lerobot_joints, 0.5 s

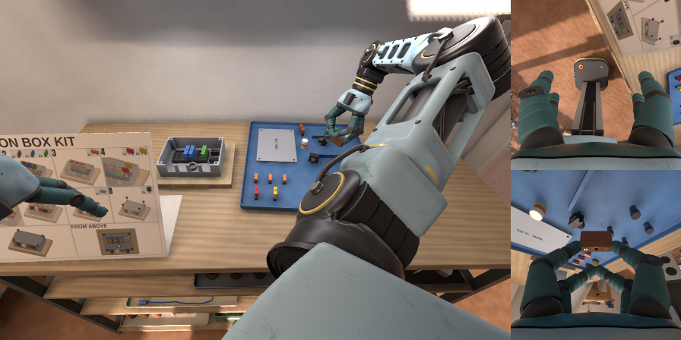R joints 34 119 -79 62 -28 87 -43, 170 -670 136, 17 40 -90, -92 39 0, 36, tips 19 -26 130, 19 27 131, -19 4 124, -19 -5 125. L joints 114 6 -89 83 -67 97 -12, 409 -53 266, 0 0 -100, 0 -100 0, 112, tips 19 66 131, 19 -66 131, -19 -66 131, -19 66 131. Torso joints 690. Base. Head -59 45. Camera 94 -73 543, 36 -60 -71, -86 -51 0
{"right_j1.pos": 34.3, "right_j2.pos": 119.3, "right_j3.pos": -79.0, "right_j4.pos": 62.4, "right_j5.pos": -27.6, "right_j6.pos": 87.0, "right_j7.pos": -43.3, "right_grip.pos": 33, "right_thumb_x.pos": 19.3, "right_thumb_y.pos": -25.6, "right_thumb_z.pos": 130.2, "right_index_x.pos": 18.6, "right_index_y.pos": 27.1, "right_index_z.pos": 131.4, "right_middle_x.pos": -18.6, "right_middle_y.pos": 4.4, "right_middle_z.pos": 124.5, "right_ring_x.pos": -18.6, "right_ring_y.pos": -5.2, "right_ring_z.pos": 124.9, "left_j1.pos": 113.9, "left_j2.pos": 6.5, "left_j3.pos": -88.5, "left_j4.pos": 83.3, "left_j5.pos": -66.7, "left_j6.pos": 96.6, "left_j7.pos": -11.5, "left_grip.pos": 100, "left_thumb_x.pos": 18.6, "left_thumb_y.pos": 66.1, "left_thumb_z.pos": 131.0, "left_index_x.pos": 18.6, "left_index_y.pos": -66.1, "left_index_z.pos": 131.1, "left_middle_x.pos": -18.6, "left_middle_y.pos": -66.1, "left_middle_z.pos": 131.0, "left_ring_x.pos": -18.6, "left_ring_y.pos": 66.1, "left_ring_z.pos": 131.0, "t1.pos": 690.1, "forward.pos": 0.0, "left.pos": 0.0, "turn_left.pos": 0.0, "pan.pos": -59.1, "tilt.pos": 45.1}

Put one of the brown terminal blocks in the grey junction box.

{"right_j1.pos": 34.3, "right_j2.pos": 119.4, "right_j3.pos": -78.7, "right_j4.pos": 62.1, "right_j5.pos": -27.6, "right_j6.pos": 87.4, "right_j7.pos": -43.3, "right_grip.pos": 19, "right_thumb_x.pos": 18.1, "right_thumb_y.pos": 9.4, "right_thumb_z.pos": 112.8, "right_index_x.pos": 18.6, "right_index_y.pos": -25.0, "right_index_z.pos": 97.4, "right_middle_x.pos": -18.6, "right_middle_y.pos": -21.9, "right_middle_z.pos": 104.1, "right_ring_x.pos": -18.6, "right_ring_y.pos": 22.0, "right_ring_z.pos": 104.4, "left_j1.pos": 113.9, "left_j2.pos": 6.4, "left_j3.pos": -88.5, "left_j4.pos": 83.2, "left_j5.pos": -66.8, "left_j6.pos": 96.6, "left_j7.pos": -11.5, "left_grip.pos": 100, "left_thumb_x.pos": 18.6, "left_thumb_y.pos": 66.1, "left_thumb_z.pos": 131.0, "left_index_x.pos": 18.6, "left_index_y.pos": -66.1, "left_index_z.pos": 131.1, "left_middle_x.pos": -18.6, "left_middle_y.pos": -66.1, "left_middle_z.pos": 131.0, "left_ring_x.pos": -18.6, "left_ring_y.pos": 66.1, "left_ring_z.pos": 131.0, "t1.pos": 690.1, "forward.pos": -0.4, "left.pos": -1.3, "turn_left.pos": 0.5, "pan.pos": -59.0, "tilt.pos": 45.1}
